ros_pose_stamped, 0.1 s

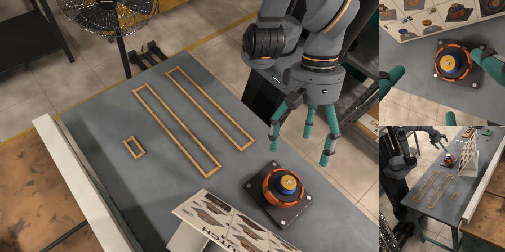R 400 341 218, 23 42 -88, 77 -63 -10, 110. Base. Camera 787 378 752, -34 -39 -85, -78 62 3
pose: {position: {x: 0.3996, y: 0.3406, z: 0.2176}, orientation: {x: -0.883, y: -0.402, z: -0.195, w: 0.147}}
gripper: {position: 0.1105}
base: {forward: 0.0000, left: 0.0000, turn_left: 0.000}

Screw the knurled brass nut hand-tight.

finished: true
